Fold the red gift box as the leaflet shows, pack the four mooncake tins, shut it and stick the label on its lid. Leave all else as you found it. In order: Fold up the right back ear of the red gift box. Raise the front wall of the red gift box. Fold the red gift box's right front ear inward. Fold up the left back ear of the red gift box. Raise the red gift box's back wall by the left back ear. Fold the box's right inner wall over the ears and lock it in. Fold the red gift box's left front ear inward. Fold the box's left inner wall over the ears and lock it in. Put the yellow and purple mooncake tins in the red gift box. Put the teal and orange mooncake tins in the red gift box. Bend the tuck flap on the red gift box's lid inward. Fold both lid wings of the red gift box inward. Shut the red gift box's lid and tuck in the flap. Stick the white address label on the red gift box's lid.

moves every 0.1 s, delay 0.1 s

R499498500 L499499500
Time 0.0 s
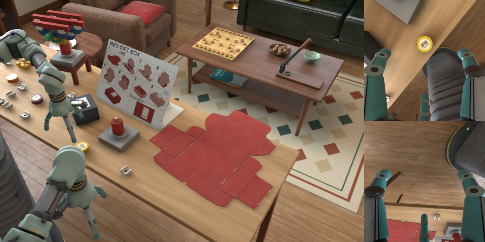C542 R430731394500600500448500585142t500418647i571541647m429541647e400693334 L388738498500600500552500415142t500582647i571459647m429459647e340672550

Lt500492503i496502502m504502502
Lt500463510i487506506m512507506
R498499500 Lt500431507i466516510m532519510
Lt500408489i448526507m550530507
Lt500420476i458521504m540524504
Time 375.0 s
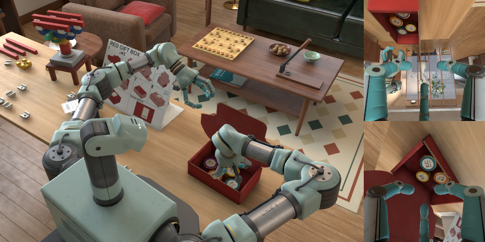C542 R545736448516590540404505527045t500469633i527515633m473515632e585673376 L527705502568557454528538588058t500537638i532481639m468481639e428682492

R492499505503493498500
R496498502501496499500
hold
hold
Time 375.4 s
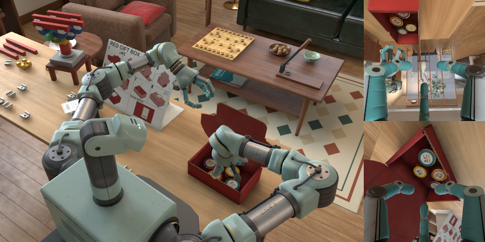C542 R543736450514589543402506520045t500469633i527515633m473515632e585673377 L527705502568557454528538588058t500537638i532481639m468481639e428682492

hold
R500499498
hold
R501509499 L504501495
R502527501e500518503 L511504490
R502538501501501500500 L517507486
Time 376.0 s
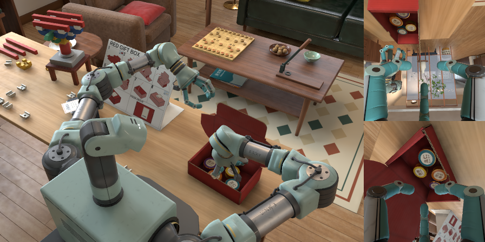C542 R544739450514589543402506520045t500469633i527515633m473515632e585675377 L528706501568557454528538588058t500537638i532481639m468481639e428682491

R501534500 L521509484501500500500
R501523499 L521509483
R500515499 L521509482e514503498
R499512499 L521509482
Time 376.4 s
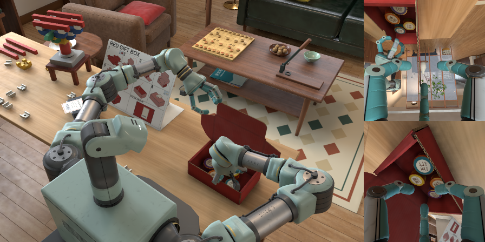C542 R544749451515589543402506521045t500469633i526515632m473515632e585682378 L536709496568557454528537589058t500537638i532481639m468481639e432685491

R500507499 L521509483
L519509486502501499500t500497497i499501498m501501498
Ri504503503 L515505491506504496500t500494497i494504498m506504498
Ri506503504 L510502496510507494500t500498498i498502497m502501497
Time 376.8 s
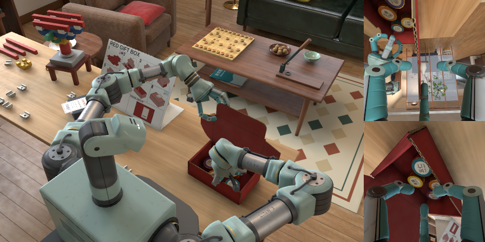C542 R544750451514589543402505521042t500469633i523514630m473515632e585682378 L542712491568557455530535589053t500534636i530482637m469483637e437686490

Ri507503505 L507500497512509493500t500497500i495503499m505503499
Ri508503505 L504499497513509492500t500492497i489506495m511506495
Ri509504506 L501497496516508490500t500486494i482510491m518510491
Ri509504506 L499497495518507489500t500490495i486509493m514507493
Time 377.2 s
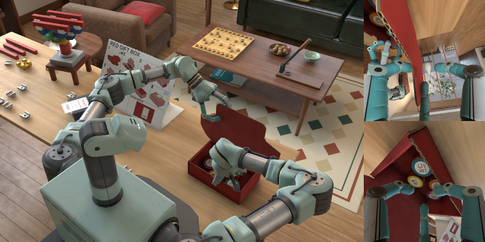C542 R544750451514589543402505521043t500469633i523514630m473515632e585682378 L544712490569557456542518589035t500526633i523486634m479489633e438686490

Ri510505506 L498496495520506488500t500507501i506498499m492494500
R500505499500500499500i510505506 L497495494520505488500t500512504i511496501m485488505
Ri511505506 L497496494521505488500i512496501m483486505
L497498493521505489500t500505501i510499501m487487504
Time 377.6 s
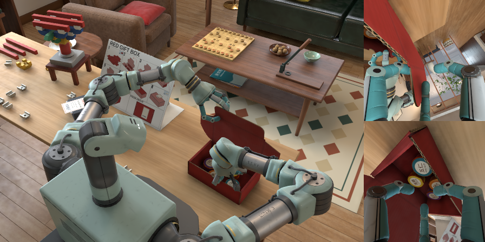C542 R544750451514590542402505521043t500469633i524514631m473515632e585682378 L543711488575556465548491587050t500532635i528479634m471486634e432687491

Ri512505506 L498499493521505490500
L498500493521505491500i505506501m495491502
Ri513506506 L498501493522505491500i504508501
L499503494522505492500i504509501m500494501
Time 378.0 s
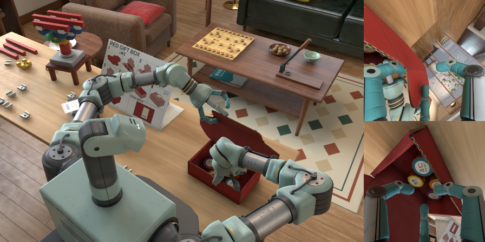C542 R544749451514590542402505521044t500469633i525514632m473515632e585682378 L542711486579555474550466580059t500534635i530476635m465481636e427688492

Ri513506506 L499503494522504492500i503510501m501495500
Ri514506505 L499504494521505493500t500498499i499507500m505501500
L499505494520506494500t500495499i493508497m511506497
Ri514507505 L499506494519507495500t500489497i485511493m519510493
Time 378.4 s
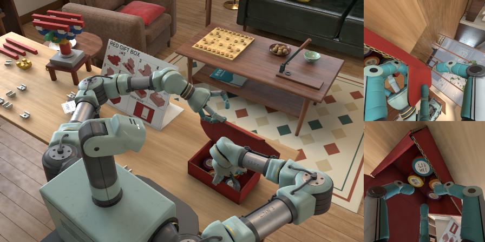C542 R544749451513590542402505521044t500469633i525515633m473515632e585682378 L542711485583553482550443566053t500532634i529481635m467483636e423688492

L500507494519508496500t500485493i478515487m526513487
Ri514507505 L499506495518509496500t500488495i483512490m520508491
L498504495518510496500t500491496i483512489m515505493
L497503496518510497500t500497500i488510492m508499499
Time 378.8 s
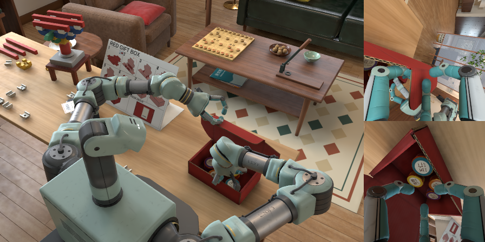C542 R544749451513590542402505520045t500469633i526515633m473515632e585682378 L541714483584552484552429548018t500517628i516488630m487498625e422689492

L496504496518510497500t500509504i507499503m487489508
Lt500514504i514496504m480483509
L500499500501501499500t500514504i518494504m475479508
L502497502491495502500t500508501i517496502m480481504
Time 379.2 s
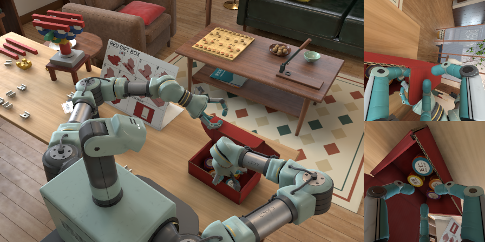C542 R544749451514590542402505521045t500469633i526515633m473515632e585682378 L541714482585551485553422533040t500528632i522483632m473489632e421689492

L504496503486491503500i514498502m487485502
L504496503484490504500t500503502i513499503m491486503
L503496503483491504500i510501503m495489503
L502496503482491504500i508501503m498492503
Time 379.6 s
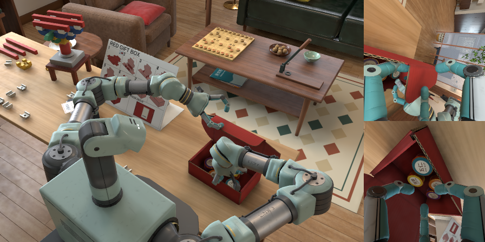C542 R544749451513590542402505521045t500469633i526515633m473515632e585682378 L542713484584552485552431551062t500533634i534480634m461477635e422689492

L502496504482492504500t500501501i505502503m502496503
Ri514507505 L502497504481492505500i503502502m504499502
L502498505480494506500i500503501m505501501
L502499505479495507500i498503500m507503500
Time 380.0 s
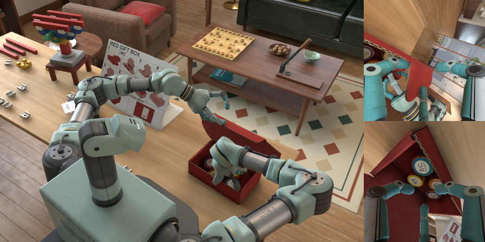C542 R544749451513590542402505521045t500469633i526515633m473515632e585682378 L542711485583553481550447569064t500534635i538482637m463475637e424689492

L502498505479496508500i496502499m507504499
L502498504483497506500i495502499m507504499
L501498502490498504500i495502499m506504498
Li495500499m505504498
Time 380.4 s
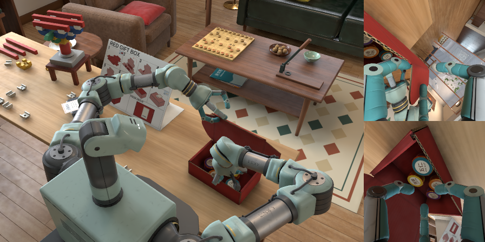C542 R544749451513590542402505520045t500469633i527516633m473515632e585682378 L543711487579555473550467580055t500534635i533484636m470480636e427689491

L500498499i496499499m504504498
Lm501503499
Lm499501499
Lm498500500
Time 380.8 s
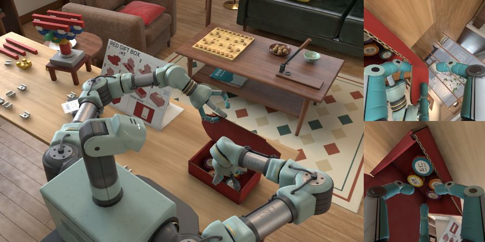C542 R544749451513590542402505521045t500469633i527515633m473515632e585682378 L543711487579555473550468580051t500534635i529483635m472484635e427689491

Ri514506505
R499506498 L498498500
R500499499 L487493506
R500490499 L474489515
R501482500 L461492527
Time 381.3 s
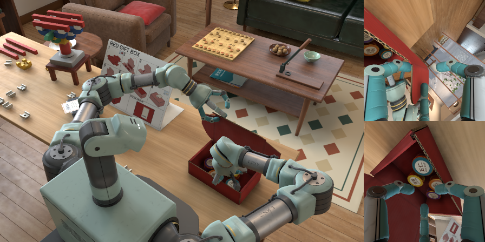C542 R544749451514590542402505521047t500469633i529516634m473515632e585681378 L541710488579555473550468580051t500534635i529483635m471483635e424688492

R502477498i509504502 L457499533501501500500t500497498i498501498m502501498
R512477489i499499499 L466506529506503504500t500495498i495503498m505503498
R523481478i490496496 L480508520512505507500t500498498i498501498m502501498
R533485468i489495496e520491458 L492508512518507510500t500496499i494503498m506503498
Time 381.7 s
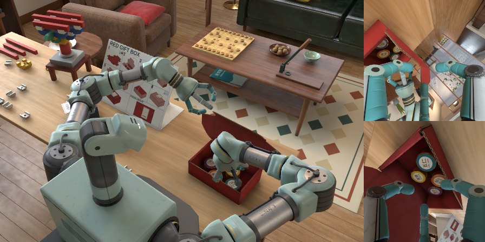C542 R546742450515589543402506521053t500469633i538520637m473515632e587677373 L528711499578557473552466578045t500531633i527485634m474485633e417687492

R537487465i491496497e520492453 L497508509519507512500t500500499i501500499m499500500
R536487464e519493450 L497507509520507512500
R534487467500499500500e516494451 L495507510520507512500
R531487477500493498500 L495508510520507511500i501499500
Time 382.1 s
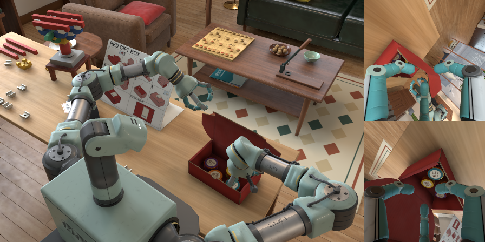C542 R558738438514589543402506521046t500469633i528516633m473515632e593674356 L526714503567572482563457565044t500530632i526485633m474485633e420681492

R528487489501487496500 L495509510519507511500
R526487497501482494500 L495509510519507511500
R525488500501480494500 L496508509518507511500
R525487501501479494500 L497505506513505508500
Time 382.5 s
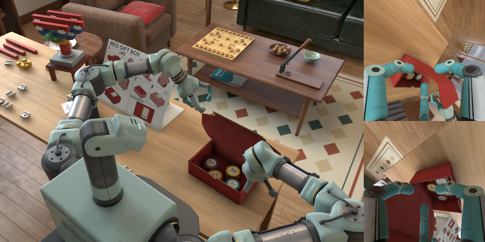C542 R568734434512588546401510506046t500469633i527515633m473515632e596672345 L524718507557582494574453548045t500530632i527485633m473485633e424675491

R525488501501479494500
R525487501501480493500
R525487501501480493500
R525487500501480493500
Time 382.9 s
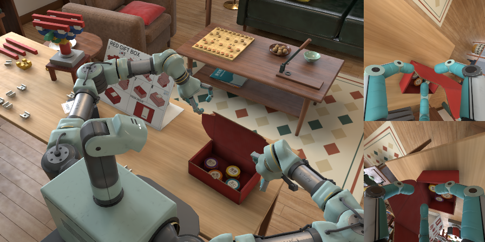C542 R577730435506587548403517482046t500469633i527515633m473515632e596671339 L524719509552585500578453542045t500530632i527484633m473485633e425674491

R525488500501479494500
R525488500501479494500
R525487501501479494500
R524487501501479493500
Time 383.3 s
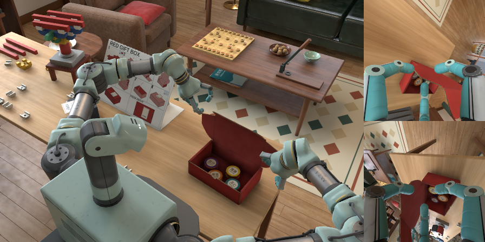C542 R586726435500587550412524459046t500469633i527515633m473515632e596670335 L524719509552585500578453542045t500530632i527484633m473485633e425674491

R523487502501479493500
R517490506501480492500e499496506
R509492511502481492500e498494514
R503494515502482492500e498496518 Le504498500
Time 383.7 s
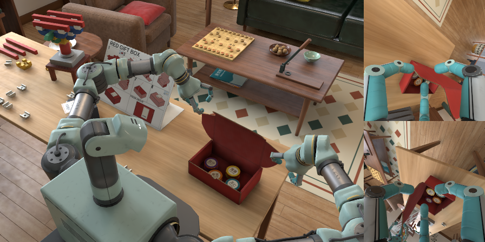C542 R593723436495586550427531440046t500469633i527515633m473515632e596669336 L524719509552585500578453542045t500530632i527484633m473485633e425674491

R501495517502482492500
R501494517502482491500
R501495517502482491500
R501495516502482491500
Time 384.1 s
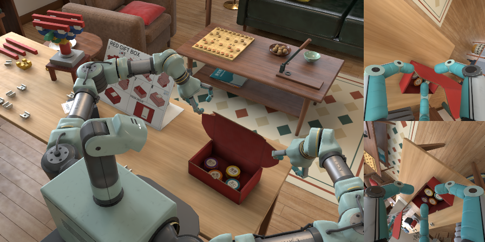C542 R594721442493586551445539426046t500469633i527515633m473515632e595668342 L524719509552585500578453542045t500530632i527484633m473485633e425673491

R501495516502482492500
R501495516502482492500
R500495516502483492500
R500496511502488494500
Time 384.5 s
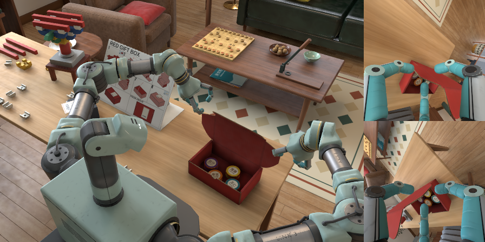C542 R595720448490586551466545417046t500469633i527515633m473515632e595668348 L524719509552585500578453542045t500530632i527484633m473485633e425673491

hold
hold
R499498499
hold
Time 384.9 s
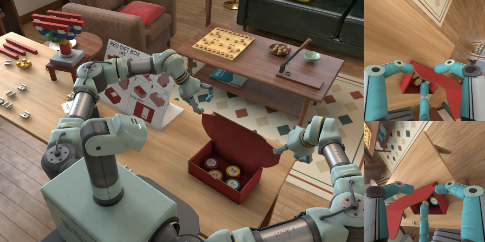C542 R595719450489585551474547416046t500469633i527515633m473515632e594668349 L524719509552585500578453542045t500530632i527484633m473485633e425673491

R498499500500500499500 L500500498501501500500
R492505504499497495500 L505505493505503502500
R485511509498494491500 L512511488508506504500
R480515512497492488500 L517516483511508505500
R479516514497492487500 L519517483512509505500
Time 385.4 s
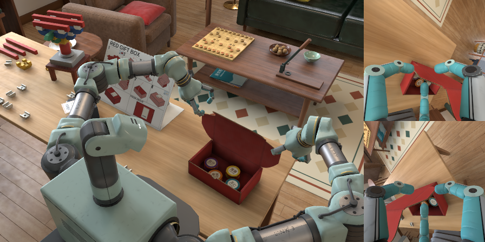C542 R592722452493587549481547414046t500469633i527515633m473515632e593668353 L526722506550587502581453536045t500530632i527484633m473485633e428673491

R478517514498492487500 L518518482513509505500
R478516513498494488500t500502500i497498499m503498500 L517516482511507505500t500498500i497502500m503501500
R482512510499502494500 L513512485505499503500t500499500i497502498m504502498
R487506507499512501500t500502500 L510506489498489500500t500494497i489506494m511506494
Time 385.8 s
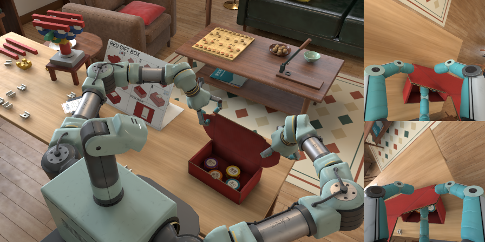C542 R585728457501589546495546411043t500470633i526515633m474515632e591667360 L532728501545589510586454521043t500530632i526485632m474485633e436673490

R492502505500519507500t500502500 L507503493494481498500t500497500i497502499m503502499
R493501504501522509500i499500500 L506501494492478497500t500492498i493504497m507504497
R495502501503521510500 L502502495491478495500t500501502i504497504m495497504
R497502498504520509500 L499502497491479494500i505497504m494497504
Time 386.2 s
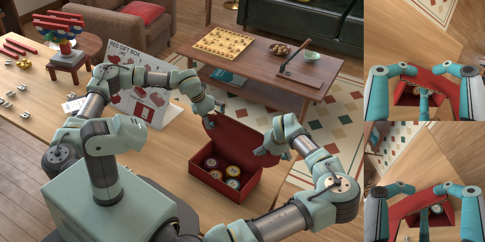C542 R583729459505589546473545415039t500472633i525514632m476513632e590667363 L535730499544589513579454541030t500524631i520489630m481488630e438674490

R498503495505519509500 L496503498492480493500i506495504m493497504
R499503495505519509500e503507495 L496502498492481493500
R499503495505519510500 L495503497492481493500t500501500m500500499
R499503496505519510500t500499500i499502500m500499500 L495503497492481493500t500502500i501497500m500501499
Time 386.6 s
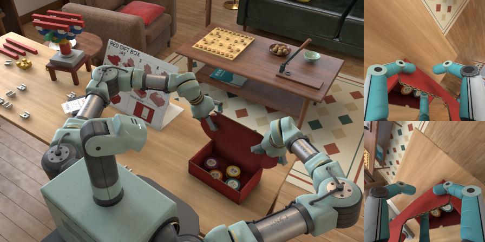C542 R582730458506587549450546426040t500472633i525513632m476515632e592670360 L534731498548586516563454563041t500527633i526486634m475485634e435678491

R499503496504519510500 L496503497492482494500t500501500
R498504497503518510500m500499500 L496503497491483495500i499497500
R498504497502517510500i499503501 L497503497490484495500
R498504497502516510500m499498501 L497503497490484495500i497498500
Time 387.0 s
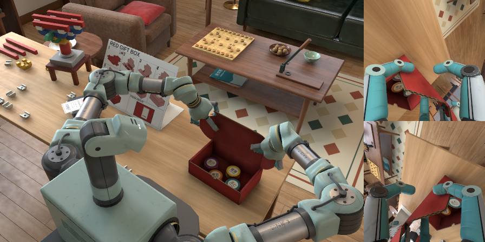C542 R582732457507585552431542441041t500472633i525513632m476515632e593672358 L533732497550585517545458578043t500528633i528485634m475486633e433681491

R498503497502516510500 L497503497490484496500i497498499
R497503496502516511500i499503500 L497502496490484496500t500501500
R496503497502517511500 L498502496490483496500
R496502497502517512500m499497501 L498502495489483495500i498499500e500507500
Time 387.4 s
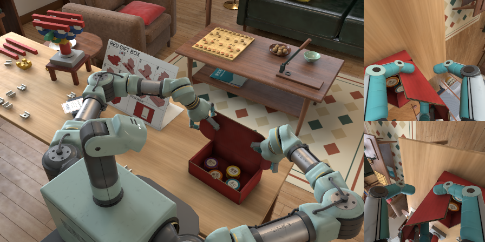C542 R581733456506585553417533456041t500472633i525514633m475515633e594675356 L532733497551585516528466590042t500529633i526485633m475486633e432684491

R496501497502518512500i500503500m499497500 L498500495489483495500i498499500
R495500497502516511500t500499500i501503500m498498500 L498499494490485495500m500499500
R488497500503506507500 L502497488494494496500
R482494503504495502500t500497500i503504500m495500500 L506495483499504496500t500503500i501497500m497498500
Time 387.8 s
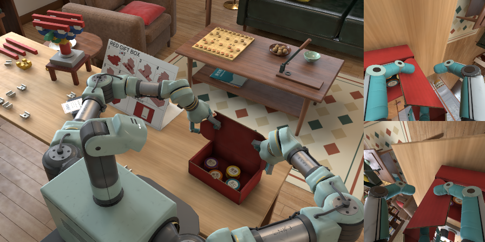C542 R580734455505584554406522474041t500471633i525515633m476514633e594677355 L532734495552584515508477597042t500529633i525485633m475486633e430686491

R480493504506489500500t500497500i503503500m495501500 L509492481502511494500
R482493505507487500500i502503500m498502500 L509492483502513493500i501497499m498499500
R484494505508487501500m500502500 L509493486500513492500
R486495505507489502500t500502500i496500499m503500500 L507495489500511492500t500498500i496501499m502501500
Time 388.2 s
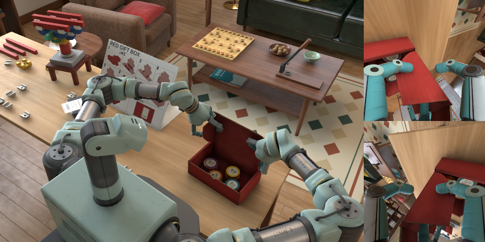C542 R574732457498581559409523465050t500468633i531517633m471515633e594680354 L535732489559580510517475595049t500532633i530483633m472484633e430688491

R493497502503496501500t500503499i492496498m506498498 L503497496500504497500t500496499i492504498m505503498
R502499498498504499500t500508497i486493494m511494495 L497500503500496502500t500495499i491505497m506504497
R509501495495510498500t500503499i491496497m505497497 L493501508500491506500t500498499i493503498m504502498
R513502494493512498500i495499499m501499500e497490509 L491502510500488507500t500497499i495502498m503502499
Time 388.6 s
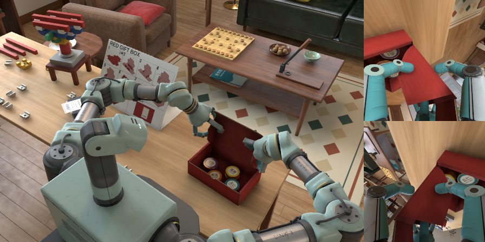C542 R572731458495579561411524462036t500473631i524513631m479512630e594680354 L536732488561579507520475595040t500529632i526486632m477487631e429688491

R516503494493514500500t500501500i497500500m500500501e497490508 L490504514498486507500t500496499i493502498m504502499
R519505494494514501500t500498501i503503503m496503503 L489505517498486506500t500501501i500498501m497498502
R516504496496506498500i504503503 L492504515501494505500t500502501i501498502
R510501498497495493500i505504503 L496500509506505504500i504497503
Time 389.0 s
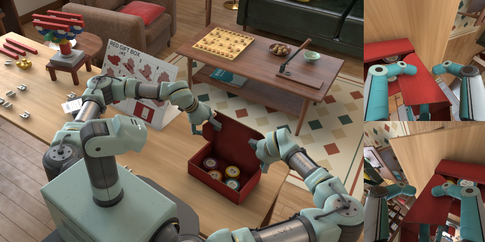C542 R578733456504583555406521475036t500473632i523513631m478513631e594677355 L532734494553583514508478597035t500527632i522487631m478487631e430686491

R505498500498487489500i502502501m498501501 L500498504510513504500m498499501
R502497498498485490500t500497501i502502500m496501501 L498497501510515504500t500503500i503498500m497499500
R499497483499492498500i501500500 L484497496502508501500m498499500
R497497466500500508500t500498500 L467497490493499498500e467500502
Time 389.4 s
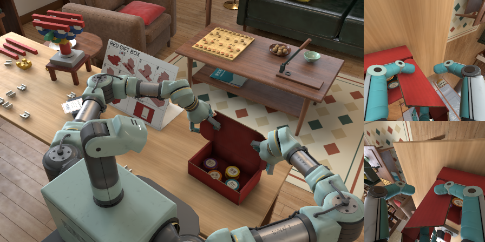C542 R580733455506584553413530462044t500470633i526516633m474515633e594675355 L532733496552584516521469593043t500530632i526485633m474485632e430684491

R495495451500508516500m499500500 L453496485484492496500e454506500
R495494448500510519500 L450494484481490497500
R501494458499510517500 L459493492482490498500
R508496472498509514500 L470496502485491499500
